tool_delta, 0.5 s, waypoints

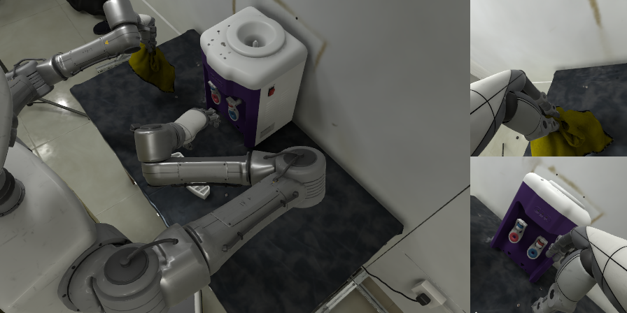R -96 847 597, 16 96 25, 59 -29 75, 78, tips 11 4 134, 24 98 135, 6 99 136, -11 99 132. L -278 849 958, 0 100 0, -16 0 -99, 2, tips 17 -39 135, 26 -53 135, 8 -61 137, -12 -52 131. Base. Camera 1088, 1 85 52, 100 -1 0

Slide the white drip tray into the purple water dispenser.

R530414619514492524499t500500500i500500500m500500500r500500500 L500500500500500500498t505463482i493522489m497515493r500501500 B500500500
